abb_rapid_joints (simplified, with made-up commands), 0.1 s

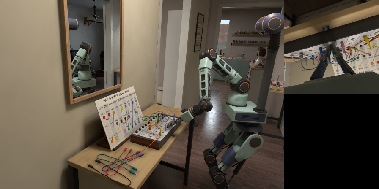R joints -16 50 35 117 -106 68 150, 529 222 878, 72 -28 -64, 38 93 1, 11. Torso joints 359. Base. Camera 622 1502 1450, 8 -96 -28, -99 -9 3
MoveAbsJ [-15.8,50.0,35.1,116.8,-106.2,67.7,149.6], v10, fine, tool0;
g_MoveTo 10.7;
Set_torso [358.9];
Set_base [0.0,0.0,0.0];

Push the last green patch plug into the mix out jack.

MoveAbsJ [-15.7,49.8,35.1,116.8,-106.0,67.7,149.4], v30, fine, tool0;
g_MoveTo 25.7;
Set_base [-0.1,0.2,0.0];
